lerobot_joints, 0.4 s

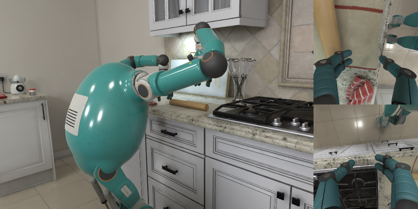R joints 37 104 30 125 -50 115 147, 280 -338 1114, 0 0 -100, 0 100 0, 47, tips 0 -35 146, 12 29 147, -12 29 147. L joints 115 59 -71 120 -75 91 -90, 393 89 981, 0 -1 -100, -100 -4 0, 64, tips 0 41 145, 12 -40 146, -12 -40 147. Torso joints 420. Base. Camera -585 -1148 1242, 58 79 -19, 80 -60 -3
{"right_j1.pos": 36.9, "right_j2.pos": 104.4, "right_j3.pos": 30.3, "right_j4.pos": 125.1, "right_j5.pos": -50.1, "right_j6.pos": 115.2, "right_j7.pos": 147.0, "right_grip.pos": 37, "right_thumb_x.pos": 0.0, "right_thumb_y.pos": -34.5, "right_thumb_z.pos": 145.9, "right_index_x.pos": 11.5, "right_index_y.pos": 29.3, "right_index_z.pos": 146.9, "right_middle_x.pos": -11.5, "right_middle_y.pos": 29.3, "right_middle_z.pos": 146.9, "left_j1.pos": 114.9, "left_j2.pos": 59.2, "left_j3.pos": -71.1, "left_j4.pos": 120.2, "left_j5.pos": -75.1, "left_j6.pos": 90.7, "left_j7.pos": -90.5, "left_grip.pos": 51, "left_thumb_x.pos": 0.0, "left_thumb_y.pos": 41.0, "left_thumb_z.pos": 145.1, "left_index_x.pos": 11.5, "left_index_y.pos": -40.0, "left_index_z.pos": 146.4, "left_middle_x.pos": -11.5, "left_middle_y.pos": -40.2, "left_middle_z.pos": 146.7, "t1.pos": 420.5, "forward.pos": 0.0, "left.pos": 0.0, "turn_left.pos": 0.0}

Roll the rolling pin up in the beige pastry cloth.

{"right_j1.pos": 36.9, "right_j2.pos": 104.5, "right_j3.pos": 30.3, "right_j4.pos": 125.1, "right_j5.pos": -50.1, "right_j6.pos": 115.2, "right_j7.pos": 147.0, "right_grip.pos": 24, "right_thumb_x.pos": 0.0, "right_thumb_y.pos": -26.0, "right_thumb_z.pos": 144.5, "right_index_x.pos": 11.5, "right_index_y.pos": 23.8, "right_index_z.pos": 145.4, "right_middle_x.pos": -11.5, "right_middle_y.pos": 23.8, "right_middle_z.pos": 145.4, "left_j1.pos": 114.5, "left_j2.pos": 59.8, "left_j3.pos": -71.1, "left_j4.pos": 121.1, "left_j5.pos": -75.1, "left_j6.pos": 90.5, "left_j7.pos": -90.3, "left_grip.pos": 51, "left_thumb_x.pos": 0.0, "left_thumb_y.pos": 41.2, "left_thumb_z.pos": 145.0, "left_index_x.pos": 11.5, "left_index_y.pos": -39.7, "left_index_z.pos": 146.4, "left_middle_x.pos": -11.5, "left_middle_y.pos": -40.1, "left_middle_z.pos": 146.3, "t1.pos": 420.5, "forward.pos": 0.0, "left.pos": 0.2, "turn_left.pos": 0.0}
